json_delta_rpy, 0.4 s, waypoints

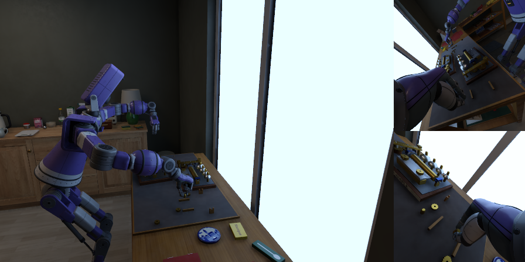R 554 -375 89, 1 0 -100, 97 24 1, 3, tips 15 33 124, 16 57 125, 7 45 63, -10 43 56. L 473 432 204, 0 0 -100, -17 99 0, 0, tips 15 -41 124, 23 -50 125, 6 -50 125, -10 -41 61. Base. Camera 317 -1503 748, 25 93 -27, 97 -26 0

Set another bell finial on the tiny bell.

{"right": {"position": {"x": -24.7, "y": 163.2, "z": 21.4}, "rotation": {"roll": 0.2, "pitch": -0.6, "yaw": 7.2}, "grip": 0.00, "thumb": {"thumb_x": 1.0, "thumb_y": 10.6, "thumb_z": -3.1}, "index": {"index_x": 1.4, "index_y": -10.3, "index_z": -3.6}, "middle": {"middle_x": -0.1, "middle_y": -0.8, "middle_z": 0.4}, "ring": {"ring_x": 0.0, "ring_y": -0.7, "ring_z": 0.5}}, "left": {"position": {"x": -0.1, "y": 0.1, "z": 0.0}, "thumb": {"thumb_x": 0.2, "thumb_y": -3.9, "thumb_z": -1.0}, "index": {"index_x": -0.7, "index_y": 2.5, "index_z": -0.9}, "middle": {"middle_x": -0.5, "middle_y": 1.9, "middle_z": -0.8}, "ring": {"ring_x": 0.0, "ring_y": -0.1, "ring_z": 0.0}}, "base": {"forward": -0.1, "left": 0.0, "turn_left": 0.0}}
